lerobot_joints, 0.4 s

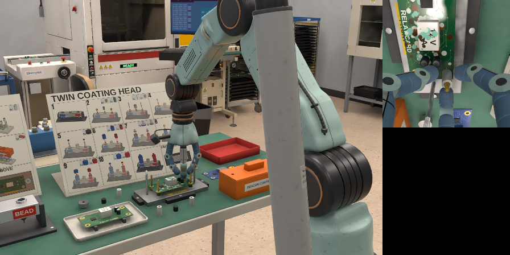R joints 14 22 101 3 47 28, 458 -121 908, -1 0 -100, 71 -70 0, 23, tips 0 -19 147, 17 10 147, -17 10 147. Torso joints 227. Base. Camera -362 715 1394, 66 -70 -29, -73 -69 0
{"j1.pos": 14.3, "j2.pos": 22.5, "j3.pos": 101.1, "j4.pos": 3.0, "j5.pos": 47.3, "j6.pos": 28.2, "grip.pos": 16, "thumb_x.pos": 0.0, "thumb_y.pos": -19.2, "thumb_z.pos": 146.5, "index_x.pos": 16.8, "index_y.pos": 9.7, "index_z.pos": 147.0, "middle_x.pos": -16.5, "middle_y.pos": 9.7, "middle_z.pos": 146.6, "t1.pos": 227.3, "forward.pos": 0.0, "left.pos": 0.0, "turn_left.pos": 0.0}

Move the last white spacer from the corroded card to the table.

{"j1.pos": 14.3, "j2.pos": 22.4, "j3.pos": 101.2, "j4.pos": 3.0, "j5.pos": 47.2, "j6.pos": 28.3, "grip.pos": 8, "thumb_x.pos": 0.0, "thumb_y.pos": -14.2, "thumb_z.pos": 146.5, "index_x.pos": 11.8, "index_y.pos": 6.7, "index_z.pos": 147.0, "middle_x.pos": -12.5, "middle_y.pos": 6.7, "middle_z.pos": 146.6, "t1.pos": 227.3, "forward.pos": -0.1, "left.pos": 0.2, "turn_left.pos": 0.0}
